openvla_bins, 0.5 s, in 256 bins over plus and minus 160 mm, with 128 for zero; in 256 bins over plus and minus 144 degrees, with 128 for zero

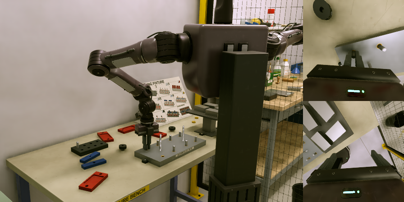R 514 -47 1783, -2 97 25, 95 -6 31, 110. L -24 229 1543, -1 97 26, 89 -10 44, 10. Base. Camera 1500, 1 -97 -25

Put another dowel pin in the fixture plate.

128 128 128 128 128 128 255 128 128 128 128 128 128 70 128 128 128
